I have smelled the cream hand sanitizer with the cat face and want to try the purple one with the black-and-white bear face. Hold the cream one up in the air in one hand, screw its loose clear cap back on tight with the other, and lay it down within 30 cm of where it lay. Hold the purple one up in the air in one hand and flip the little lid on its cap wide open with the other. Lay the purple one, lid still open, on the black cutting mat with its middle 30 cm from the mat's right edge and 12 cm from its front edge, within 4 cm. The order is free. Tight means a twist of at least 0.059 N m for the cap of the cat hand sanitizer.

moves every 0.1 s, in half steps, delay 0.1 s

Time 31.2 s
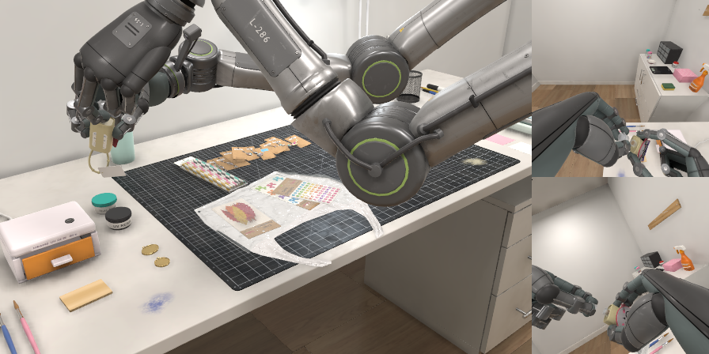C526 R435571437492537407403476499028t519529648i528574649m508575649r488551567l474550561e549565494 L442559427468584543561484577008t519458647i528432649m508433649r488449567l474451561e536564395

hold
hold
Lt502481494
hold
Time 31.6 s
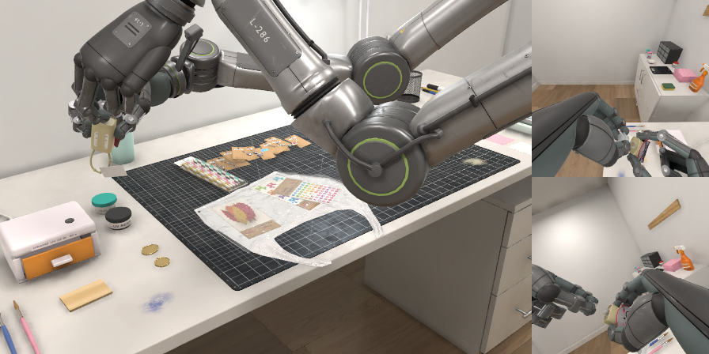C526 R436571437492537407403476499028t519529648i528574649m508575649r488551567l474550561e550566494 L442559427468584543561484577008t519458647i528432649m508433649r488449567l474451561e536564395

L503498500
L502498503497498500500
L503498508494498499500
L501496514490496497500
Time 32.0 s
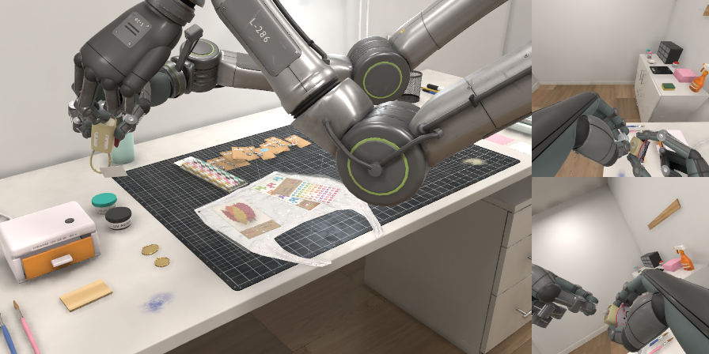C526 R436571437492537407403476499028t519529648i528574649m508575649r488551567l474550561e550566494 L442559428468585543561484578008t519458648i528432649m508433649r488449567l474451561e536564396

L500498520486496498500
L500500520486496498500
L501504517489496498500
L498508511
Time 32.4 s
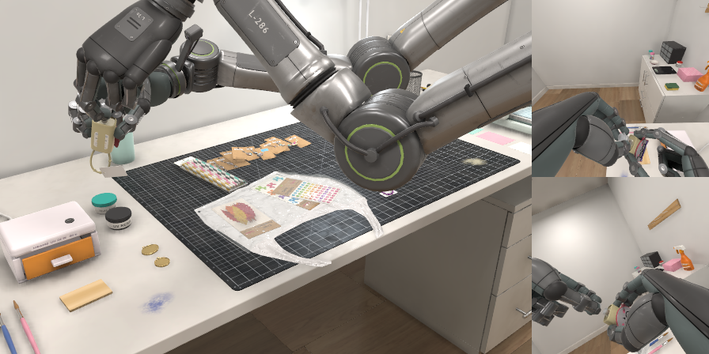C526 R436571437492537407403476499028t519529648i528574649m508575649r488551567l474550561e550566494 L441559430468588536559489580008t519458648i528432649m508433649r488449567l474451561e536562400

R503496498 L498510507
L496512505
L498510504
L500508503
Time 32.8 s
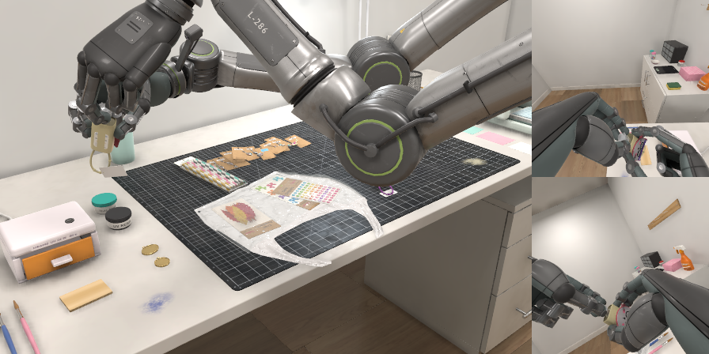C526 R436571437492537407403476499028t519529648i528574649m508575649r488551567l474550561e550566494 L440561432468588534558490581008t519458648i528432649m508433649r488449567l474451561e536561402

L501506502
hold
hold
hold
L502498499500502497500t501482494i498511496m499508496
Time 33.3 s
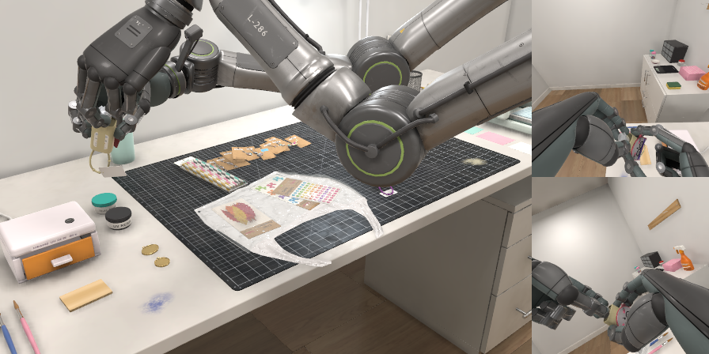C526 R436571437492537407403476499028t518529648i528574649m508576649r488551567l474550561e550566494 L440562432468588534558490581008t519458648i528432649m508433649r488449567l474451561e537561402

L502496499499508496500t501485495i498510497m499507497
L502496499490534507500t501486495i498509497m500506497
L502498499480562520500t501487496m500505498
L503500498473584533500t501488496i498508497
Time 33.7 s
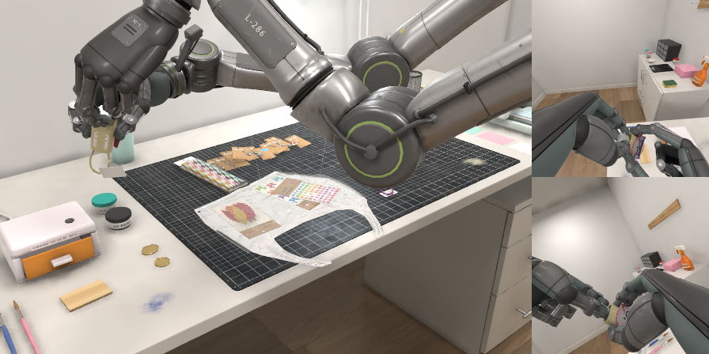C526 R436571437492537407403476499028t518529648i528574649m508575649r488551567l474550561e550566494 L440562432471589535566492575008t518458648i528432649m507433649r488449567l474451561e536561401

L503498498471594537500t501489497
L505500496469598539500m500504498
L503500498469598539500
L503500498470598540500i499507497
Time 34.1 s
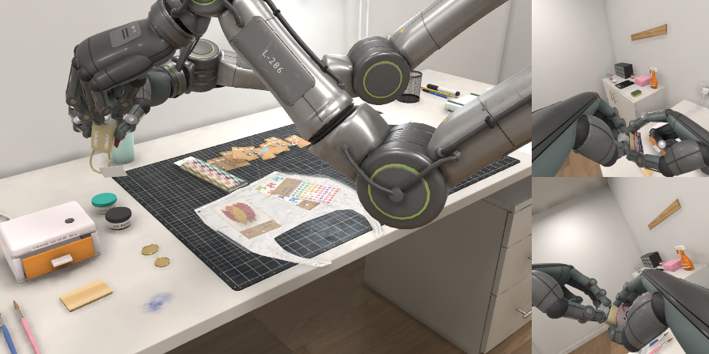C526 R436571437492537407403476499028t518529648i528574649m508575649r488551567l474550561e550566494 L440562432472590534593518531008t518459648i528432649m507433649r488449567l474451561e542571394

L503500498470598540500
L502498496470598540500t501489497
L503498498472596539500
L503498498472594536500i498507498
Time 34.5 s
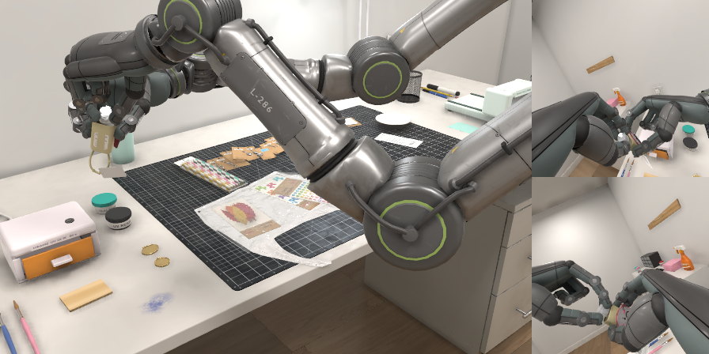C526 R436571437492537407403476499028t518529648i528574649m508575649r488551567l474550561e550566494 L440562432471590533588538474008t518459648i529432649m507432648r488449567l474451561e541575379

L502498499474592535500
L502496499474592535500
L502496499474592535500
L502498499474592535500
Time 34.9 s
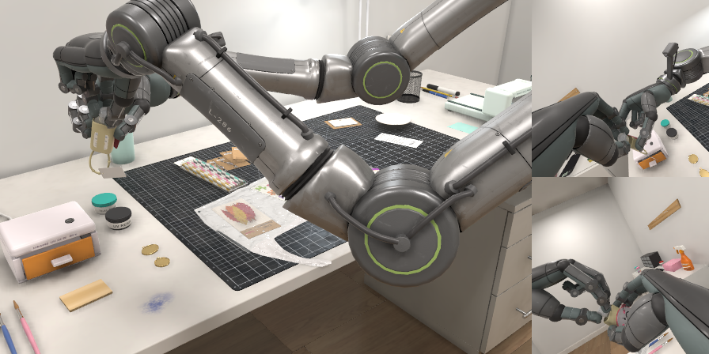C526 R436571437492537407403476499028t518529648i528574648m508575649r488551567l474550561e550566494 L440563432471590533554544428009t518459648i528432649m507432648r488449567l474451561e534571366

L502496499474592535500
L502496499471594535500
L502496499469596536500
L501496502469598536500
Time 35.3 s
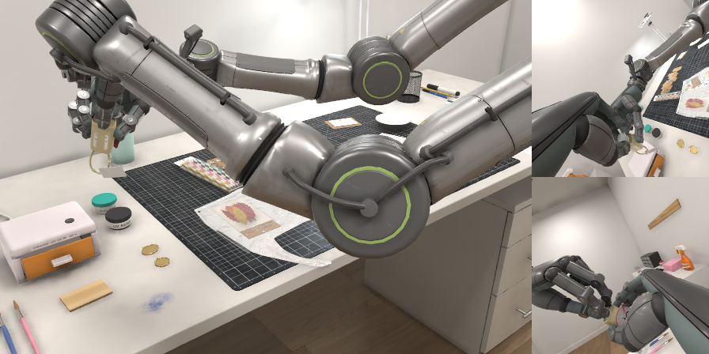C526 R436571437492537407403476499028t518529648i528574648m508575649r488551567l474550561e550566494 L440563431470589534501536407009t518459648i528432649m507432648r488449567l474451561e525560362

L501496502469598536500
L504496502469598536500
L504496502468598537500
L504496502468596537500
